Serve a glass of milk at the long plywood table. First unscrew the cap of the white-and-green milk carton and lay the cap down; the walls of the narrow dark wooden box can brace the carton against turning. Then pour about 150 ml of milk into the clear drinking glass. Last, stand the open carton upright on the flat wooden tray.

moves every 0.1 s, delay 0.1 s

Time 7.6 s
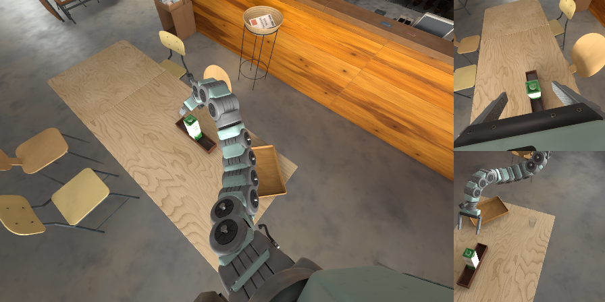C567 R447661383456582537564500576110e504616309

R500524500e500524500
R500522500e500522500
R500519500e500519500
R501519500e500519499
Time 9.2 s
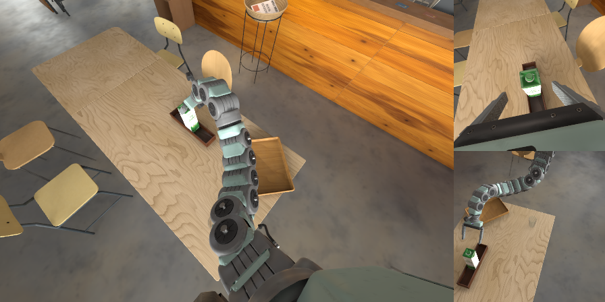C567 R447659383456582537564500576110e504615309

R499501501500500500485
R498506502
R495512505
R491523509500501500500
R486531514
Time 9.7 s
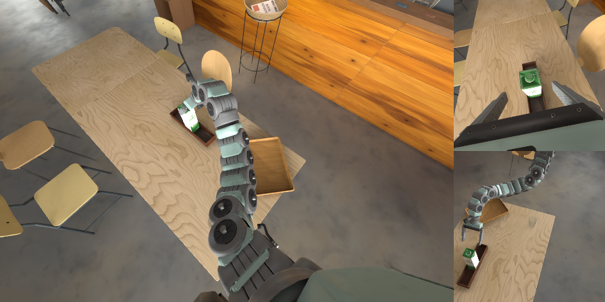C567 R446663385456582536564501577106e502616310

R484537517502502500500
R484540517
R486538516
R485533516501502500500
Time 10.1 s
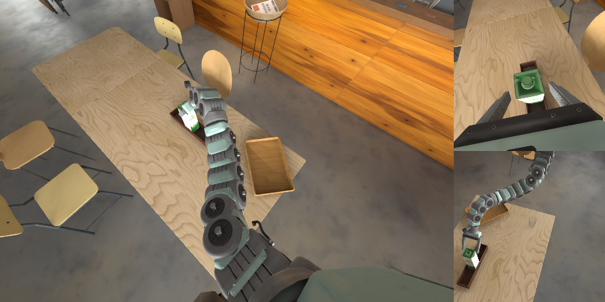C567 R439679391456582537565501576095e491620312

R488529512501502499500
R490522510
R495516506
R498507505
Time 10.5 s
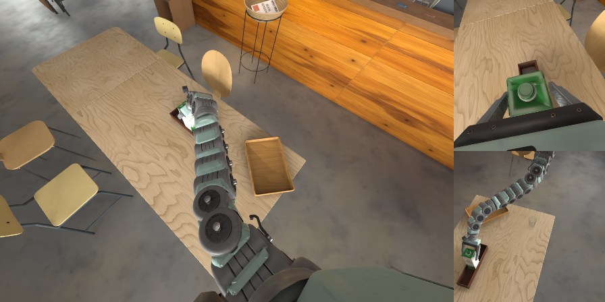C567 R433690396456582537566501575095e481617316

R499505501
hold
hold
R501500501500500500461
hold
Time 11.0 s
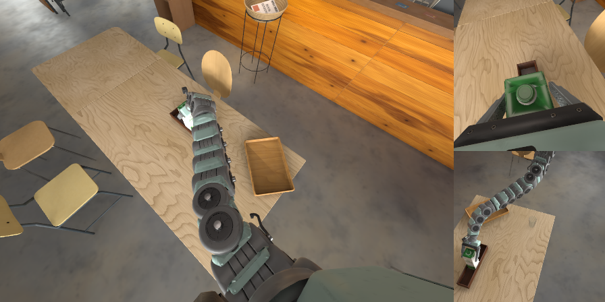C567 R433691397457582538566500575095e479616317

hold
hold
hold
hold
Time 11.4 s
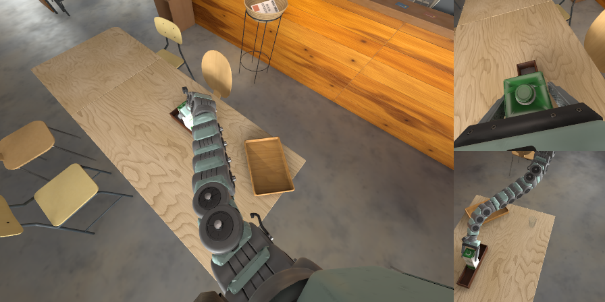C567 R433691397457582538566500575085e479616317

hold
R500500500
hold
hold
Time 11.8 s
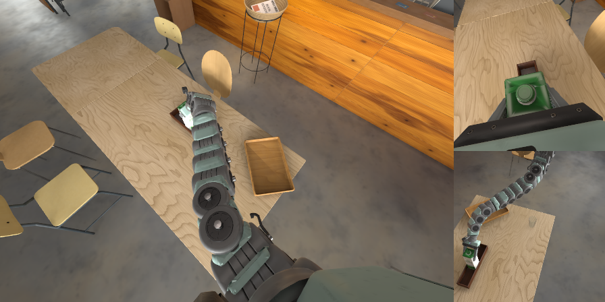C567 R433691397457582538566500575066e479616317

R500498500
R501496500
R502493499
R504490498
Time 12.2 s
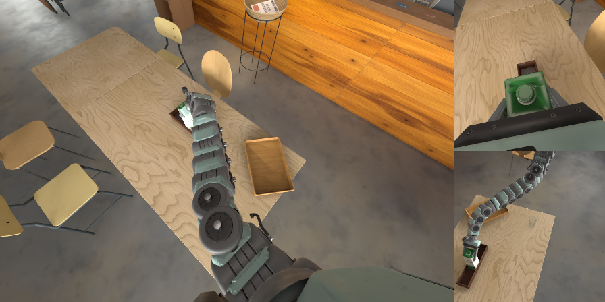C567 R433691397457582538566500575066e479616317

R512490490
R522494481
R530498474e542527474
R530498473
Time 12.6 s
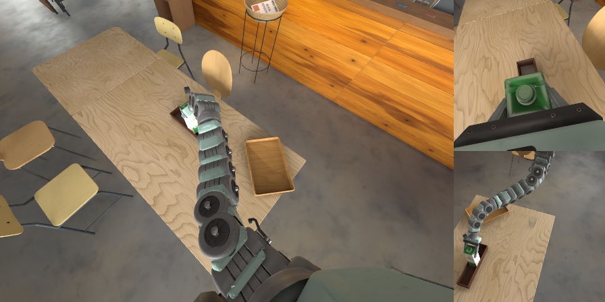C567 R439688392458583538567500574066e486622312

R529498472
R530500472
R523503477
R516504484
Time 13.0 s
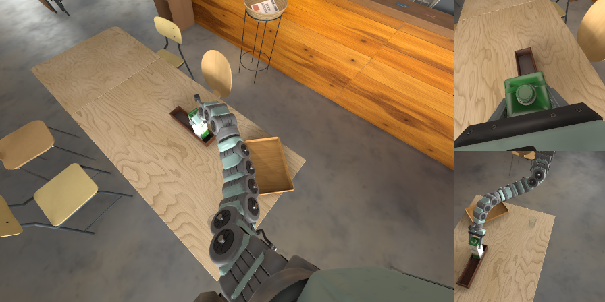C567 R452688380458582539567499574066e506630302

R507503493
R502503499500500500522
R500502501
R500500500
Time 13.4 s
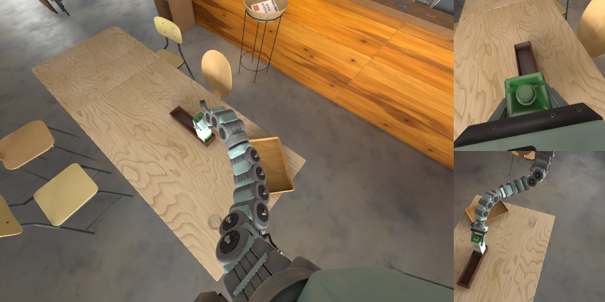C567 R457691376457582538566500575066e513633299

hold
hold
hold
R500500500
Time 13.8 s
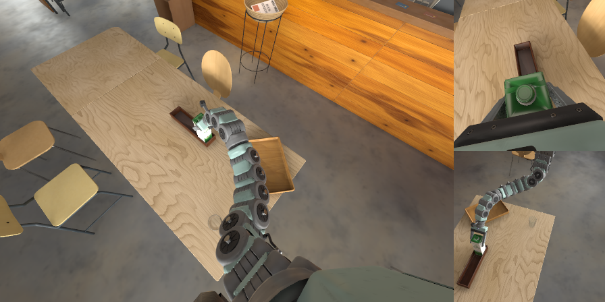C567 R457691376457582538566500575087e513633299

R500498500498500498500
R501496499496500495500
R502490499492500490500
R504487498487500486500
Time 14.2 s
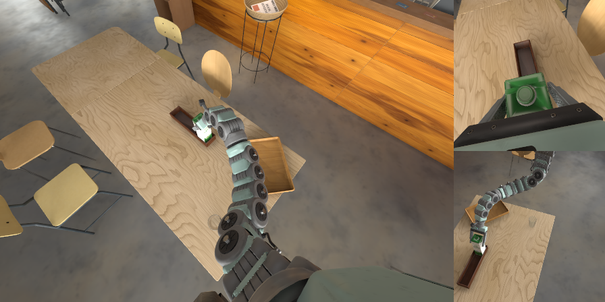C567 R457690376460584536566500575088e511631300

R503485497485500485500
R502484496486500485500
R504486495488500485500
R502483495488501486500
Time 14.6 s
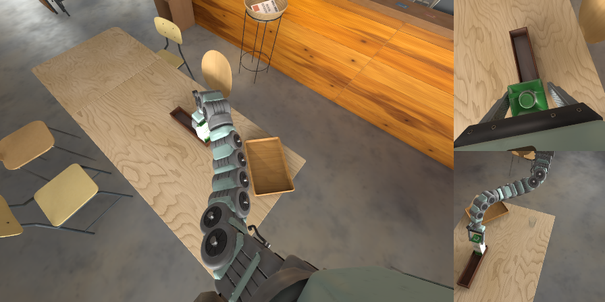C567 R458684375477595520566500575088e493616308

R503477494487504487500e455455523
R502470495488507488500
R504471498491514491500
R502475498494519494474
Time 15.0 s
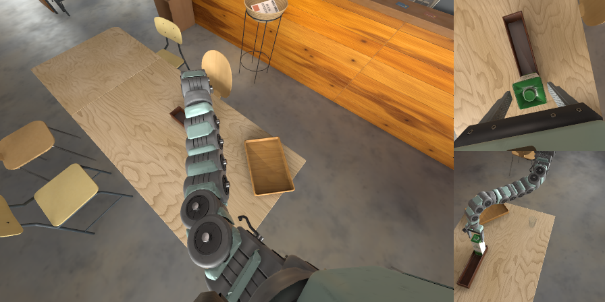C567 R459675374494600505571501571088e476598317

R502484498497519496500e486463506
R501492499499514498500e491471503
R499496499500507500500e495483501
hold
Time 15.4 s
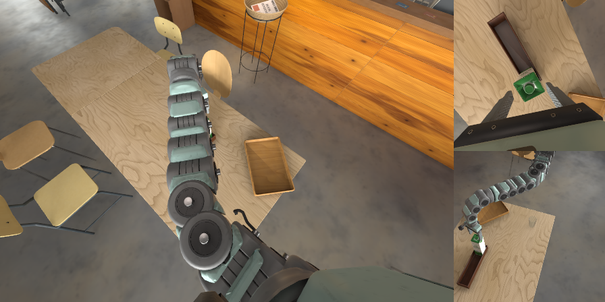C567 R460667373500600500586500551077e469583320

hold
hold
hold
hold
R500504500500504500480
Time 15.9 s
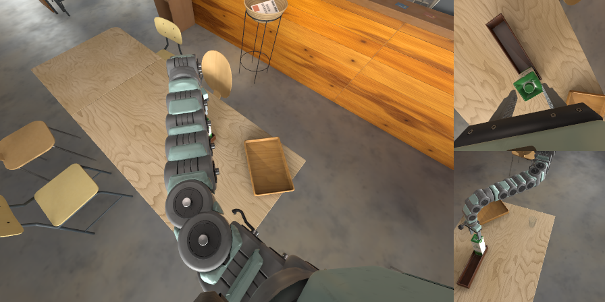C567 R460668373500600501587500550062e469582320

R500509500500507500500
R501513500500508500500
R501514500500508500500
R500512500
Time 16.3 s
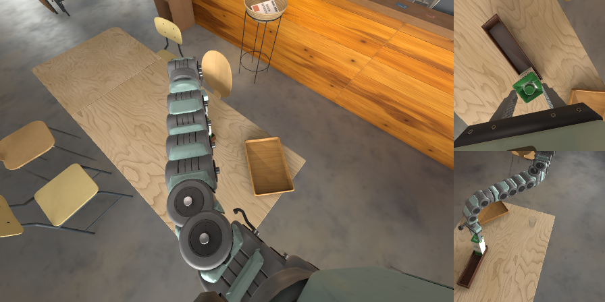C567 R460671373500600500590500543057e469584320

R499507500500502500464
R499503500
hold
hold
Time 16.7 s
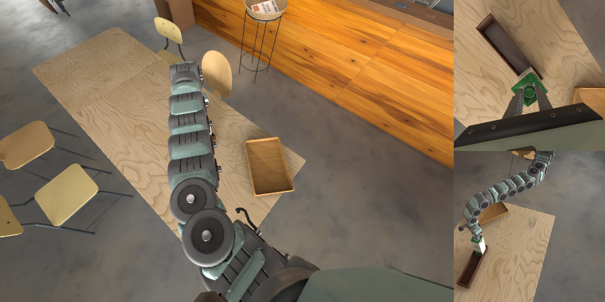C567 R460675373500600500592500538027e469586321

hold
R500504500
R500508500500498500500
R501509500500491500500
